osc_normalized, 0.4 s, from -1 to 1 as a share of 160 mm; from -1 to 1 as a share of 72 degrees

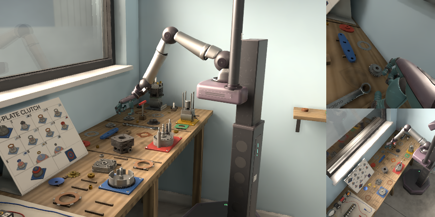R 606 213 57, -3 26 -97, 60 78 19, 27, tips 16 18 107, 16 76 108, 6 43 74, -10 40 66, -22 39 59. Base. Camera -674 1647 618, 55 -79 -26, -82 -57 1

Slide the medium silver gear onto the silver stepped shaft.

[0.242, -0.430, -0.083, 0.009, 0.187, 0.038, 0.44, 0.000, 0.000, 0.000, 0.000, 0.000, 0.000, 0.000, 0.000, 0.000, 0.000, 0.000, 0.000, 0.000, 0.000, 0.000, 0.000, 0.000, 0.000]
